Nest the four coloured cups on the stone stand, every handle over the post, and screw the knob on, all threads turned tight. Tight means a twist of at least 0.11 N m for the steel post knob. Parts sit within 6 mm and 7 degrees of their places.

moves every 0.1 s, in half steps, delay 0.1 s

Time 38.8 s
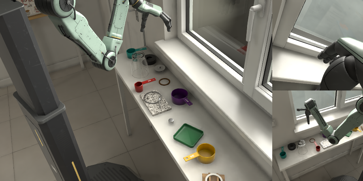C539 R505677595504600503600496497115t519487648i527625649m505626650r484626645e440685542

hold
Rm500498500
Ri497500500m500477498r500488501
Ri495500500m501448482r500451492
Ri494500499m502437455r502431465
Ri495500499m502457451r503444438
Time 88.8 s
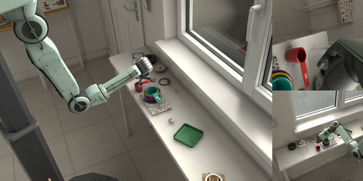C539 R486740572543580541431500572042t520514649i519598650m508553589r487548580e408705493

R448540522m500500501r500500501
R456542513r500500501
R470538504
R482530502
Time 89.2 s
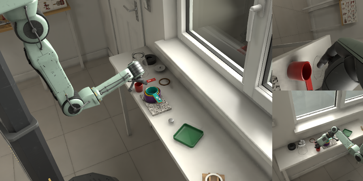C539 R476749576543580541431500572041t520515649i519597650m508553590r487548580e401706490

R489522497
R494512499
R497506499500498500500
hold
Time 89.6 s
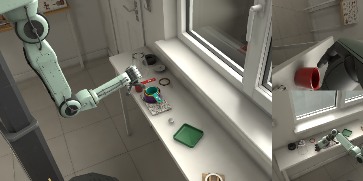C539 R474753576543580542431500572041t520515649i519597650m508553590r487548580e400707489

hold
hold
Rt500504500i500496500
Rt500507500i500493500
R502500499t500510500i500490500
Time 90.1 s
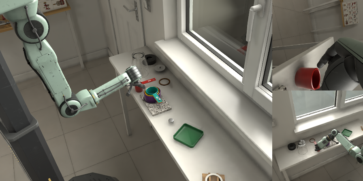C539 R474753575543580542430500572038t520517649i519595650m508553590r487548580e400707489

R502500499503502501500t500501500i500499500
Rt500504499i501495499m500500499r500500499
R500500500500500500500t501511498i502488498m500500496r500500496
R500498500t501519497i502481497
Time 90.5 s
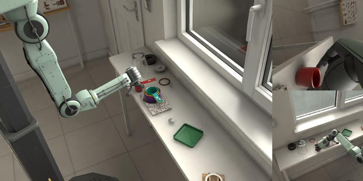C539 R474753575543580542431499572028t520524648i520588649m508553589r487549579e399707489

R500496500t501518497m500500496r500500496
R500486500500502500500t501519496i502483496m500500496r500500497
R502472499500506500500i502482496m500500496r500500497
R506458494500518500500m500500496r500501497
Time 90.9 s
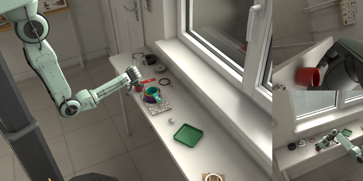C539 R474751575544580542431499573025t520525648i520586649m508553583r487549574e399707489

R510448489500530500500m500500496r500501497
R513446487502542499500
R518448484501552497500m500500497r500501497
R521458480499558498500
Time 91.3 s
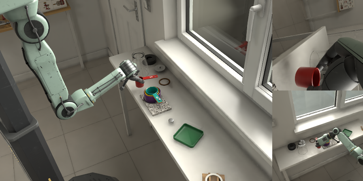C539 R478740572553580529453499588025t520525648i519586649m508553578r487550570e393707485

R522464479499558498500m500501498r500501498
R522472479501556497500
R523478476501556497500
R523482476501556497500
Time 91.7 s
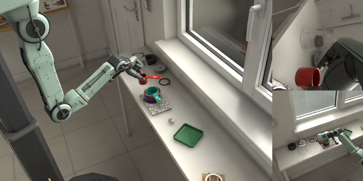C539 R483733566561579503495500600026t520525648i519586649m508554576r486551568e389707482

R523486476499556498500
R525490475499556498500
R525498473499556498500
R525504473499554498500
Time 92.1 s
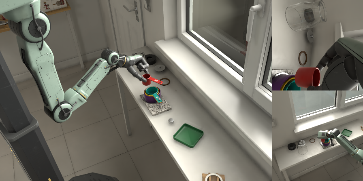C539 R488730560557579477538499593026t520525648i519586649m508554576r487551568e391707484

R520508476499546498500
R517512478499536498500
R511516484497526499500
R508516490497518499500
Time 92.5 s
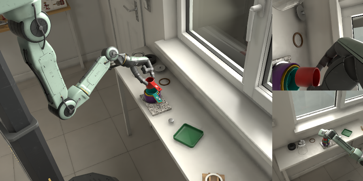C539 R492732553548579460565499576026t520525648i519586649m508554576r486551568e395707488

R504514495497510499500
R501510497
hold
R500500500500500500500
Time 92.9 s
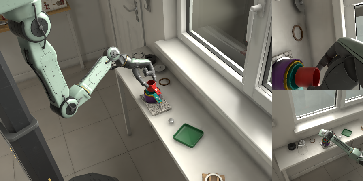C539 R493734552545578456570500571026t520525648i519586649m508554576r486551568e395707489

hold
hold
R500502500
R502504499
R502506499
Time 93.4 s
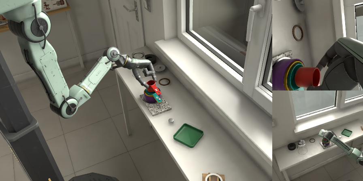C539 R493735552545578456570500571026t520525648i519586649m508554576r487551568e395707489

R500508500
R500510500
R500512500
R500512500
